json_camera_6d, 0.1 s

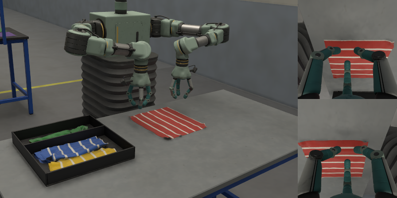R -42 21 1568, -4 94 34, -13 -34 93, 37, tips 0 -27 146, 23 13 146, -23 13 147. L 150 -20 1705, -4 94 34, 92 17 -35, 38, tips 0 27 147, 24 -14 147, -24 -14 147. Base. Camera 655, 4 -94 -34
{"right": {"position": [-0.042, 0.021, 1.568], "rotation": [-0.991, 0.005, -0.134, -0.127, -0.341, 0.931], "gripper": 0.037, "thumb": [0.000, -0.027, 0.146], "index": [0.023, 0.013, 0.146], "middle": [-0.023, 0.013, 0.147]}, "left": {"position": [0.150, -0.020, 1.705], "rotation": [0.381, -0.304, 0.873, 0.924, 0.166, -0.346], "gripper": 0.038, "thumb": [0.000, 0.027, 0.147], "index": [0.024, -0.014, 0.147], "middle": [-0.024, -0.014, 0.147]}, "base": [0.000, 0.000, 0.000]}

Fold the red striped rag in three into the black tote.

{"right": {"position": [-0.040, 0.033, 1.574], "rotation": [-0.991, 0.005, -0.134, -0.128, -0.341, 0.931], "gripper": 0.037, "thumb": [0.000, -0.026, 0.146], "index": [0.023, 0.013, 0.146], "middle": [-0.023, 0.013, 0.147]}, "left": {"position": [0.147, -0.008, 1.710], "rotation": [0.382, -0.304, 0.873, 0.923, 0.166, -0.346], "gripper": 0.039, "thumb": [0.000, 0.027, 0.147], "index": [0.023, -0.013, 0.146], "middle": [-0.024, -0.014, 0.147]}, "base": [0.000, 0.000, 0.000]}
